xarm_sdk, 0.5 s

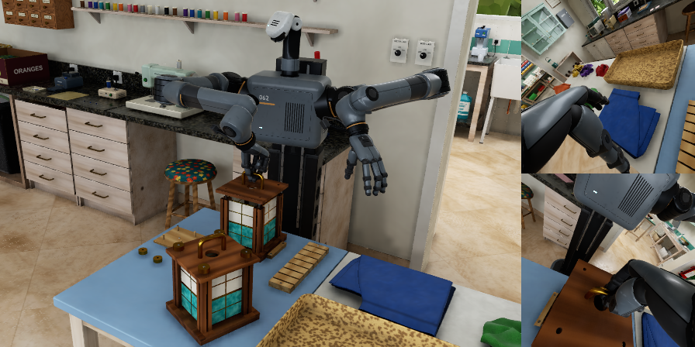R 434 2 236, 3 -5 -100, -91 41 -5, 0, tips 16 45 121, 24 52 124, 6 49 122, -14 43 56. L 451 336 281, 0 -1 -100, -71 -70 1, 96, tips 17 13 122, 29 -106 123, 6 -107 125, -18 -107 121. Base. Camera 1789 485 824, -88 -30 -37, -33 94 3
right.set_servo_cartesian([434.4, 2.0, 236.0, -177.1, -1.9, -114.3])
right.set_gripper_position(0)
right.move_thumb(16.1, 45.5, 121.4)
right.move_index(24.0, 52.5, 124.4)
right.move_middle(5.6, 48.6, 121.6)
right.move_ring(-13.6, 43.4, 56.2)
left.set_servo_cartesian([451.3, 336.2, 280.9, 179.5, -0.4, -45.5])
left.set_gripper_position(850)
left.move_thumb(16.9, 12.7, 121.9)
left.move_index(29.1, -106.0, 123.5)
left.move_middle(5.6, -106.9, 124.6)
left.move_ring(-18.0, -107.0, 121.0)
base.move(0.0, 0.0, 0.0)

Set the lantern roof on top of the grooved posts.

right.set_servo_cartesian([434.6, 2.0, 232.6, -177.1, -1.9, -114.3])
right.move_thumb(22.3, 77.1, 101.7)
right.move_index(22.0, 30.3, 113.2)
right.move_middle(5.6, 35.6, 113.3)
right.move_ring(-13.4, 43.4, 56.1)
left.set_servo_cartesian([451.2, 336.2, 280.9, 179.5, -0.4, -45.5])
left.move_thumb(16.8, 12.6, 122.0)
